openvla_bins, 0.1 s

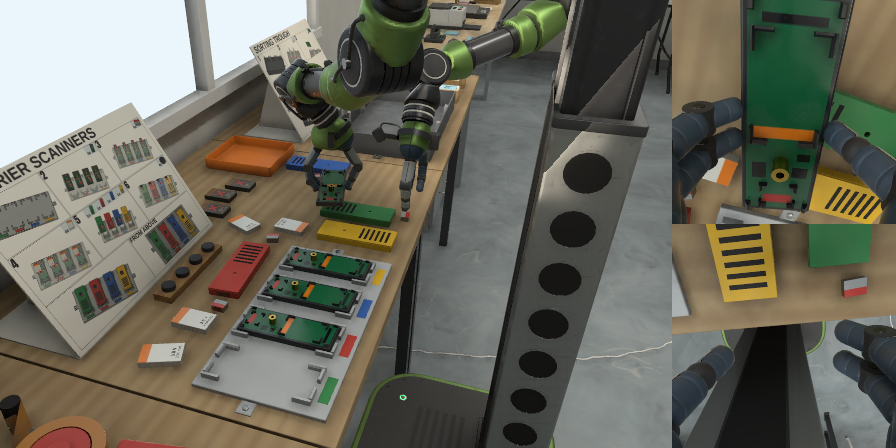R 149 -62 1100, 0 86 51, 32 -49 81, 69, tips 0 -44 145, 12 42 147, -12 42 146. L -8 -91 1222, 0 86 52, 100 4 -6, 54, tips 0 36 145, 12 -35 146, -12 -35 146. Base. Camera 623, 0 -86 -52

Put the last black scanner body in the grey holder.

128 128 128 128 128 128 139 128 128 128 128 128 128 128 128 128 128 128 128 128 128 128 79 128 128 128 128 128 128 128 128 128 111 132 128
